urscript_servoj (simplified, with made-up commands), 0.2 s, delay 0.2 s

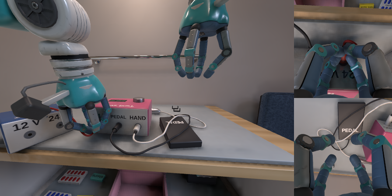R joints 118 68 -85 126 113 -83 44, 364 -182 178, 10 -1 -99, 81 59 7, 37, tips 0 -25 123, 25 0 123, 0 25 123, -25 0 124. L joints 97 39 -80 116 80 -79 37, 412 49 47, 23 -7 -97, -46 87 -18, 9, tips 0 9 121, 4 0 118, 0 -13 123, -16 0 124. Torso joints 320. Base. Camera 169 -23 164, 95 -24 -19, -24 -97 0
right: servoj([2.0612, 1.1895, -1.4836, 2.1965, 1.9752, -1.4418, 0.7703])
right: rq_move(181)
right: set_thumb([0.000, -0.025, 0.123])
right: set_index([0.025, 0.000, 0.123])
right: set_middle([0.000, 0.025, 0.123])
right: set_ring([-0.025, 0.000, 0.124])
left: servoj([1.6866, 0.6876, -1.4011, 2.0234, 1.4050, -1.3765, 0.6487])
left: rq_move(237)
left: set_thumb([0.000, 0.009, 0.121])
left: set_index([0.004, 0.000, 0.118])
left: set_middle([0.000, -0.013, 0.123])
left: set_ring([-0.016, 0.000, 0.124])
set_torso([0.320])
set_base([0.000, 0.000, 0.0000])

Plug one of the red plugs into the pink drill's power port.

right: servoj([2.0638, 1.1896, -1.4822, 2.1954, 1.9778, -1.4440, 0.7702])
right: rq_move(180)
right: set_middle([0.000, 0.026, 0.123])
right: set_ring([-0.026, 0.000, 0.123])
left: servoj([1.6854, 0.7006, -1.4113, 2.0463, 1.3821, -1.3585, 0.6307])
left: rq_move(198)
left: set_thumb([0.000, 0.021, 0.123])
left: set_index([0.021, 0.000, 0.123])
left: set_middle([0.000, -0.020, 0.123])
left: set_ring([-0.021, 0.000, 0.123])
set_torso([0.319])
set_base([0.000, 0.000, 0.0004])
